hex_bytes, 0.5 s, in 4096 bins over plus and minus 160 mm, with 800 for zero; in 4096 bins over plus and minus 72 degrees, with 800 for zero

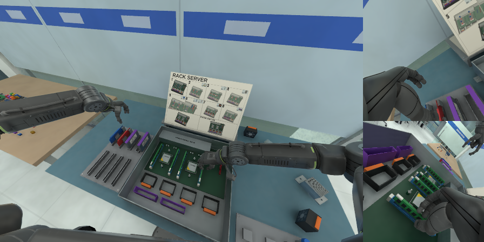R 116 581 245, 1 100 0, -94 1 33, 11, tips 13 27 105, 20 51 105, 5 51 105, -9 34 55, -18 33 50. L -289 421 436, 0 100 0, -8 0 -100, 58, tips 13 -4 105, 20 -75 105, 6 -74 105, -8 -34 56, -18 -33 50. Base. Camera 637, 0 72 69, 100 0 0

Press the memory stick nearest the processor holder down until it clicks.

80C80C8A4800800800D8E8008008007F280C80980E8098058008008008008008007FC8047FF800800800483800800800800800800800800800800800800800800800800800800
